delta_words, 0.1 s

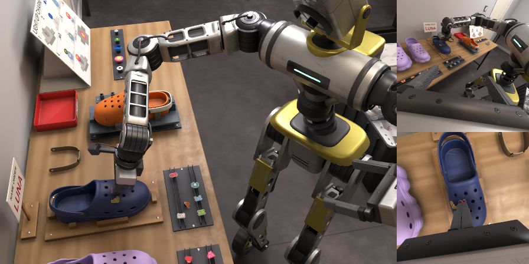R -228 919 708, -34 94 2, -16 -8 98, 0. L 283 667 520, -68 43 60, 64 -5 76, 110. Base. Camera 1830, -1 71 71, 100 1 0

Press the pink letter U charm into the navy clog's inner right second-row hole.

R right 37 up 15 near 1 tipnear 9 ccw 4 open 31 L right 1 up 1 away 1 tipaway 0 B500500500
